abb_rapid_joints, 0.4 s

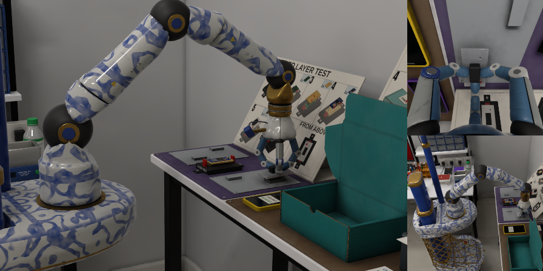R joints 20 39 10 85 -7 57 -62, 575 -127 29, 1 0 -100, 59 81 0, 18, tips 0 -19 133, 15 9 133, -13 8 132. Torso joints 475. Camera -503 -1417 558, 53 81 -25, 84 -55 1
MoveAbsJ [20.3,38.6,9.6,84.5,-7.2,57.1,-62.5], vmax, fine, tool0;
g_MoveTo 18.1;
Set_thumb [0.0,-18.9,132.8];
Set_index [14.6,8.9,132.7];
Set_middle [-13.0,7.7,131.8];
Set_torso [474.9];

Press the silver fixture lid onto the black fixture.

MoveAbsJ [20.5,36.9,9.9,83.3,-6.9,60.2,-62.8], vmax, fine, tool0;
g_MoveTo 3.3;
Set_thumb [0.0,-15.4,130.8];
Set_index [9.6,4.9,129.7];
Set_middle [-10.5,6.5,130.4];
